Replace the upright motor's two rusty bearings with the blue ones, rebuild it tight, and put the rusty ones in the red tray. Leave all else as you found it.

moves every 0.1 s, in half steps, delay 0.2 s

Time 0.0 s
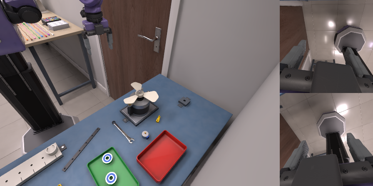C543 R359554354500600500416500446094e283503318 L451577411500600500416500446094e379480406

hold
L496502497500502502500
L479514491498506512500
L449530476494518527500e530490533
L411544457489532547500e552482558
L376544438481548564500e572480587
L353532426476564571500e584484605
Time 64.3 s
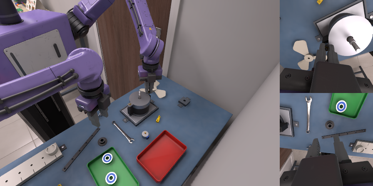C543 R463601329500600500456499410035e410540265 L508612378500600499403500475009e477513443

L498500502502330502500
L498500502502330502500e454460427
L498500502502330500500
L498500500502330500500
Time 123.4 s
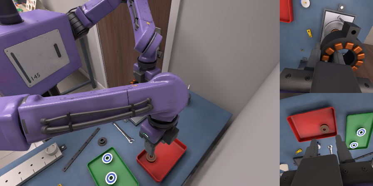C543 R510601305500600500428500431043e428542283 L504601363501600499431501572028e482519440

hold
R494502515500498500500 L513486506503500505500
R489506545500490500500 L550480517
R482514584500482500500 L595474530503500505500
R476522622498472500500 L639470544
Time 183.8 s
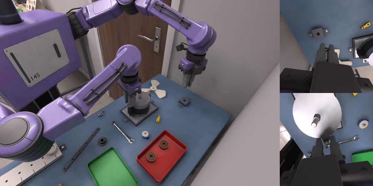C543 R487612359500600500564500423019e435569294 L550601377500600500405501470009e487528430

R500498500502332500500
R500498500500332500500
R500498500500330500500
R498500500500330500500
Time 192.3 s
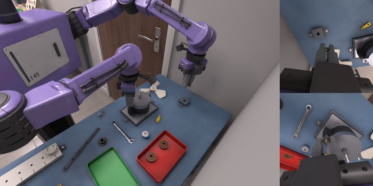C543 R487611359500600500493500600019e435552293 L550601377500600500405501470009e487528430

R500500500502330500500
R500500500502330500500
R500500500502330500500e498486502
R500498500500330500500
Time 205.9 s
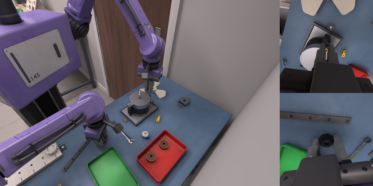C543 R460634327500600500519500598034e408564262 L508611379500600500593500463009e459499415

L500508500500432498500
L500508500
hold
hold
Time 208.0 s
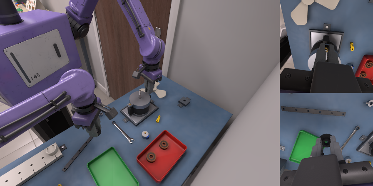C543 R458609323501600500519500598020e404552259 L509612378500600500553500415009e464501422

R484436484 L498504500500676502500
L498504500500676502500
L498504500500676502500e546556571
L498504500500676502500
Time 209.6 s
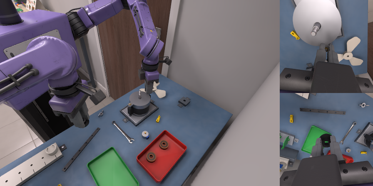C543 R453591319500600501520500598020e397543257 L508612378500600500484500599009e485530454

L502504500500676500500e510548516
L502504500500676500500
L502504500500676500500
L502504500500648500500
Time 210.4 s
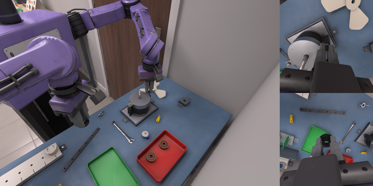C543 R453590319500600500520500598020e397543257 L508612379500600500600500506009e487541458

hold
hold
hold
hold
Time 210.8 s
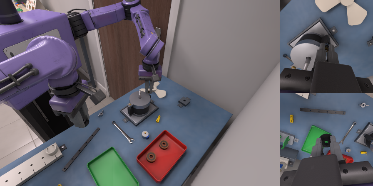C543 R453590319500600500520500598020e397543257 L508612379500600500600500496009e488543459

hold
R502502500
hold
hold
L500500500
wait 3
L500500500500500500511
hold
hold
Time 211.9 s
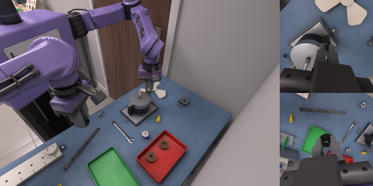C543 R454591319500600501520500598020e397543257 L508612379500600500600500496009e487543459

hold
L500498500500482500500
L500492500500438500500
L498488500500390500500
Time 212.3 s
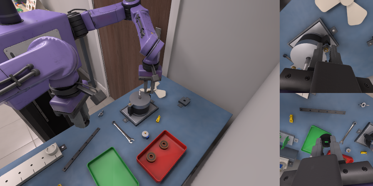C543 R454591319500600501520500598020e397543257 L508612379500600500600500496020e487543459

L498490500500352502500e493462493
L498492498500334500500e494462489
L500496498500328500500
L500498498500326500500
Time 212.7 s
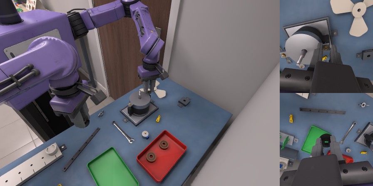C543 R454591319500600500520500598020e397543257 L508611379500600500589500546020e487539458

L500500500500326500500
L500500500500324500500e488454482
L500500500500324500500
L500498500500324500500
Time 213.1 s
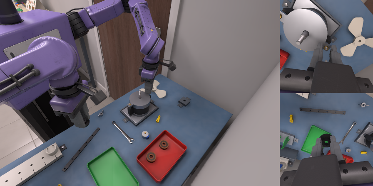C543 R454591319500600500520500598020e397543257 L508611378500600500522500598020e486533456

L500498500500324500500e484450473
L500498500500324500500
L500500500500324500500
L502500500500326500500e477446462
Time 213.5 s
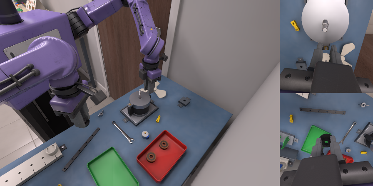C543 R454591319500600500520500598020e397543257 L508611378500600500438500578020e484526453

L502500500500326500500
L502498500500326500500e472446456
L502498500500324500500
L500498500500324500500
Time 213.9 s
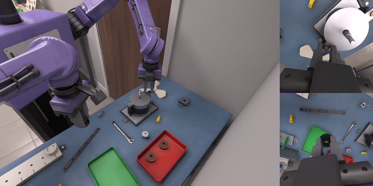C543 R454591319500600500520500598020e397543257 L508611378500600500400500502020e480518448

L500500500500324500500e460446440
L500500500500324500500
L500500502500324500500
L502498502500326500500e454458429
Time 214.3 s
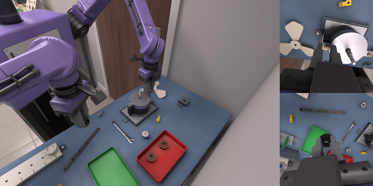C543 R454591319500600500520500598020e397543257 L508611378500600500436500423020e475509440

L502498502500326500500
L502498500500326500500
L500500500500324500500e452474424
L500500500500324500500
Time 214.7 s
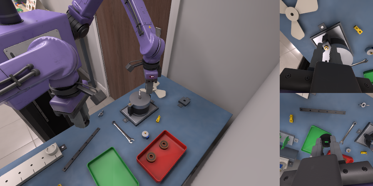C543 R454591319500600500520500598020e397543257 L508611378500600500519500402020e468503429

L500500500500326500500
L500500500500342500500
L500506500500380500500
L500508498500422498500
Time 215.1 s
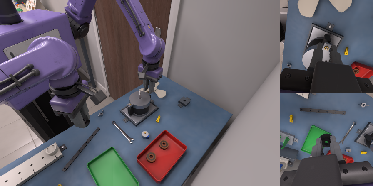C543 R454591319500600500520500598020e397543257 L508611378499600500588500453020e461499418

L502508500
hold
L500502502500494500500
hold
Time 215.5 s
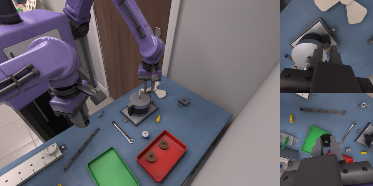C543 R454591319500600501520500598020e397543257 L508612378500600500600500494020e457499411

hold
L500500500
L500500500500500500480
hold
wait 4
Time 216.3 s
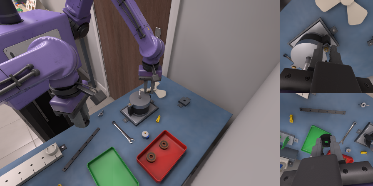C543 R454591319500600501520500598020e397543257 L508612378500600500600500496020e457499410

hold
hold
L500500500500518500500e510502514
L500500500500560500500
L500500500500606500500
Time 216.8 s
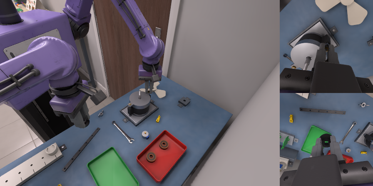C543 R454591319500600501520500598020e397543257 L508612378500600500600500496009e457499410

L500500500500640500500
L500500500500656502500e546512571
L498500500500662502500
L498500500500664502500
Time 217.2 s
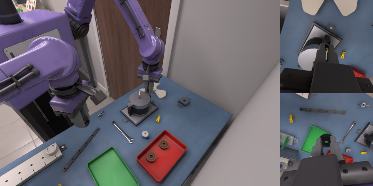C543 R454591319500600501520500598020e397543257 L508612378500600500586500449009e460499415

L498500500500664502500e551528578
L498500500498664502500
L498500500498664502500
L498500500498664502500
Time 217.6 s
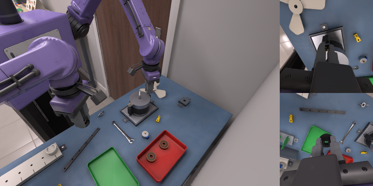C543 R454591319500600501520499598020e397543257 L508612378500600501521501402009e467502425

L498500502500664502500e544550571
L498500502500664502500
L498500502500666502500
L500500502500666500500e538558560
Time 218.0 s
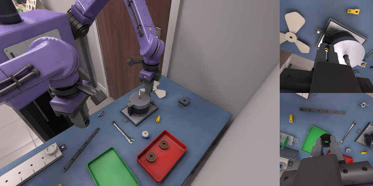C543 R454591319500600501520500598020e397543257 L508612378500600500441500419009e473507436

L500500502500666500500
L500500502500664500500
L500500502500664502500e528560544
L500500502500664502500
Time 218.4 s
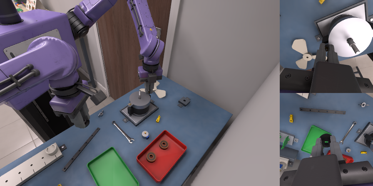C543 R454591319500600501520499598020e397543257 L508612378500600500401500490009e479515445

L500500502500664500500
L502500502498664500500e517554533
L502500502498664500500
L502500502498666500500e514552526
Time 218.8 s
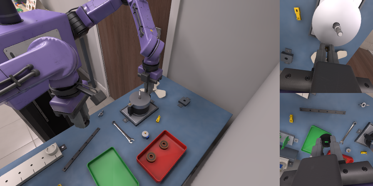C543 R454591319500600501520499598020e397543257 L508612378500600500426500567009e483523451

L502500500500666500500
L502500500500666500500e514550518
L502500500500666500500
L502500500500664500500
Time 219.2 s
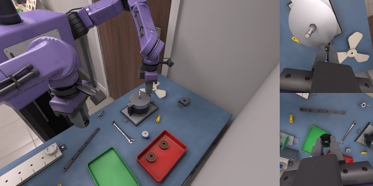C543 R454591319500600501520499598020e397543257 L508612378500600500500500600009e485531455

L502500500498664500500
L502500500498664500500e506540515
L502500500498666500500
L500500500498648500500
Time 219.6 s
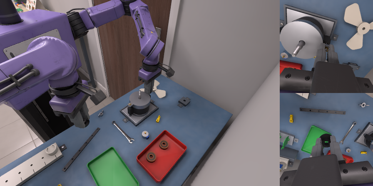C543 R454591319500600501520500598020e397543257 L508613378500600500574500567009e487537457

L500500498500606500500
hold
L500500498500526500500
hold
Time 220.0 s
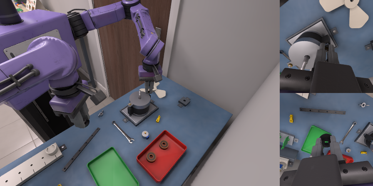C543 R454591319500600501520500598020e397543257 L508613378500600500600500503009e487542458

hold
hold
hold
L500500500500500500511
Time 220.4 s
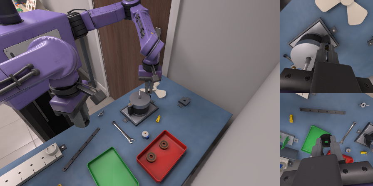C543 R454591319500600500520500598020e397543257 L508613378500600500600500496009e487542458

hold
hold
hold
L500498500500482500500e500500502
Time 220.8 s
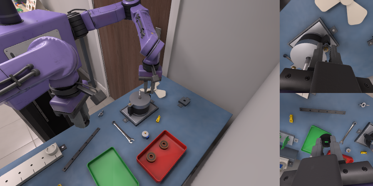C543 R454591319500600501520500598020e397543257 L508613378500600500600500496020e487542458

L500494500500438500500
L500490500500392500500
L500490500500356500500e495468493
L500494500500340500500e493464491
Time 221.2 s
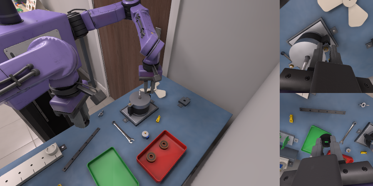C543 R454591319500600500520500598020e397543257 L508612378500600500600500509020e487542458

L500496500500332500500
L500498500500330500500
L500498500500330500500e490458484
L500500500500330500500
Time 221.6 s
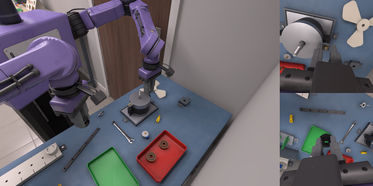C543 R454591319500600500520500598020e397543257 L508611378500600500564500577020e487537457

L500500500500330500500
L500500500500330500500e487454480
L500500500500330500500
L500500500500330500500
